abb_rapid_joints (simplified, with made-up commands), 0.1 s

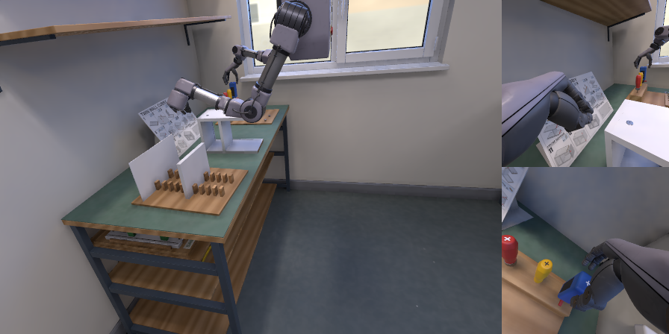R joints 37 40 60 47 -69 -22, 594 -598 1040, 0 3 -100, 100 4 0, 64, tips 15 7 125, 24 86 126, 5 87 125, -14 87 122, -36 86 110. L joints 23 5 92 64 -76 -22, 584 98 1057, -3 -66 -75, -76 50 -42, 0, tips 14 -38 123, 20 -48 125, 5 -50 124, -11 -51 122, -37 -88 109. Torso joints 577. Base. Camera -108 1306 1417, 28 -84 -47, -96 -26 -11
T_ROB_R: MoveAbsJ [37.4,40.3,59.5,46.8,-68.6,-22.4], v10, fine, tool0;
T_ROB_R: g_MoveTo 64.1;
T_ROB_R: Set_thumb [15.0,7.2,124.5];
T_ROB_R: Set_index [24.1,86.1,125.6];
T_ROB_R: Set_middle [5.0,86.5,125.3];
T_ROB_R: Set_ring [-14.4,87.0,121.7];
T_ROB_R: Set_little [-36.3,86.5,109.5];
T_ROB_L: MoveAbsJ [23.4,5.0,91.9,63.8,-75.6,-22.3], v10, fine, tool0;
T_ROB_L: g_MoveTo 0.0;
T_ROB_L: Set_thumb [13.6,-38.4,123.3];
T_ROB_L: Set_index [20.5,-48.2,124.8];
T_ROB_L: Set_middle [5.0,-49.7,124.5];
T_ROB_L: Set_ring [-11.1,-50.6,121.6];
T_ROB_L: Set_little [-36.7,-88.0,109.4];
Set_torso [576.7];
Set_base [0.0,0.0,0.0];

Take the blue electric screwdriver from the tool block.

T_ROB_R: MoveAbsJ [36.3,39.3,57.1,47.3,-64.8,-24.4], v150, fine, tool0;
T_ROB_R: g_MoveTo 64.4;
T_ROB_R: Set_thumb [15.1,6.7,124.5];
T_ROB_R: Set_index [24.1,86.0,125.5];
T_ROB_R: Set_middle [5.0,86.4,125.3];
T_ROB_R: Set_ring [-14.7,87.1,121.7];
T_ROB_R: Set_little [-36.2,86.5,109.5];
T_ROB_L: Set_thumb [14.6,-42.1,122.4];
T_ROB_L: Set_index [20.5,-50.9,124.8];
T_ROB_L: Set_middle [5.0,-48.7,124.6];
T_ROB_L: Set_ring [-11.5,-50.5,121.6];
T_ROB_L: Set_little [-37.0,-88.3,109.3];
Set_base [0.0,0.3,0.0];
